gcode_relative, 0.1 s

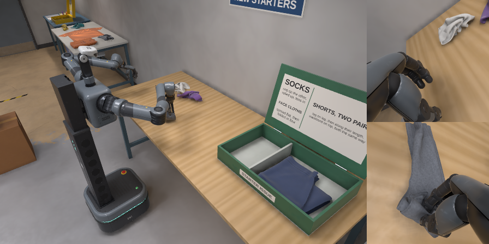R 496 -195 68, -17 -39 -90, 34 84 -43, 1, tips 17 39 123, 24 57 125, 6 57 124, -13 52 122. L 495 343 184, 0 0 -100, -100 -8 0, 47, tips 16 -15 124, 26 -78 125, 6 -78 124, -15 -78 121. Base. Camera -363 -1563 1076, 48 67 -56, 79 -61 -6

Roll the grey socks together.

T1 G91 G1 X1.9 Y4.5 Z0.6 A-2.7 B1.0 C1.1 S0.6
T2 G91 G1 X0.0 Y0.0 Z0.0 A0.0 B0.0 C0.0 S47.2
